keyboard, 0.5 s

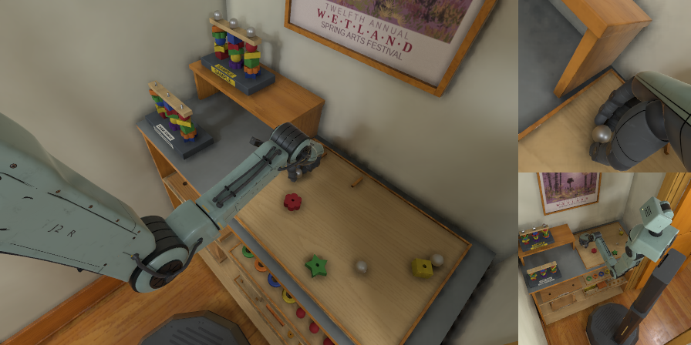R 117 649 550, 0 100 0, 56 0 83, 26, tips 19 33 149, 31 78 151, 8 78 150, -13 49 80. Base. Camera 678, 0 76 64, 100 0 0

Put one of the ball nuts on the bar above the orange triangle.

> a1 r3 x22 thumb 1 10 -2 index -1 -7 -2 middle 0 -5 -2 ring 0 0 -4
